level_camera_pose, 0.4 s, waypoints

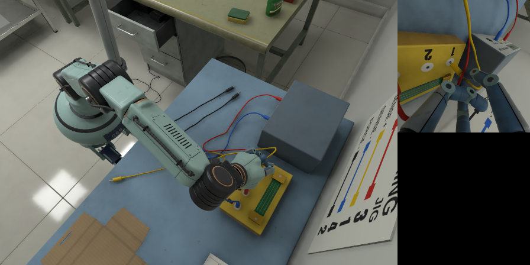R 141 656 264, 57 67 47, 51 -74 44, 14, tips 0 29 101, 8 2 146, -8 2 146. Base. Camera 744, -6 87 49, 100 6 0
R535664316557567547551426544014t500500500i500500500m500500500 B500500500

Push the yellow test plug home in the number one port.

R535667316557567547551426544018i482495490m520497489
